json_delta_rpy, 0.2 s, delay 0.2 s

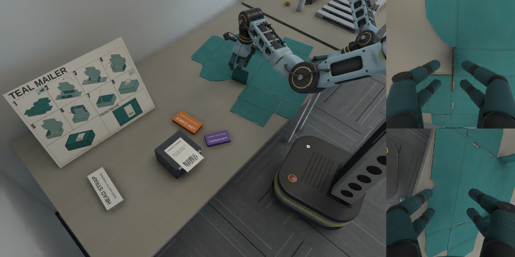R 274 -31 815, 53 25 -81, 80 17 57, 55, tips 19 -36 131, 19 36 131, -19 36 131, -19 -36 131. L 551 122 844, 7 0 -100, 1 -100 0, 32, tips 19 24 131, 19 -24 131, -19 -24 131, -19 24 131. Base. Camera 221 946 1619, 33 -48 -81, -83 -56 -1

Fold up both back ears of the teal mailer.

{"right": {"position": {"x": -2.0, "y": 1.1, "z": -0.1}, "rotation": {"roll": 0.2, "pitch": -0.4, "yaw": 0.5}, "grip": 0.51}}
